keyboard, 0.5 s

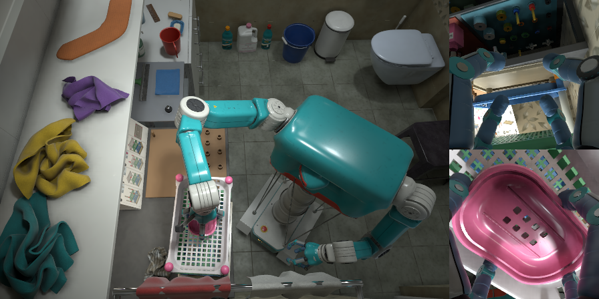R -55 922 192, -6 100 -3, 2 3 100, 118, tips 0 -66 123, 47 0 123, 0 66 123, -44 0 123. L 287 1197 97, -65 76 1, 39 34 -85, 50, tips 0 32 123, 32 0 123, 0 -32 123, -32 0 123. Base. Camera 1316, 1 91 42, 100 -1 0

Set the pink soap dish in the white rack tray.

R> a6 f15 s1 i1 x15
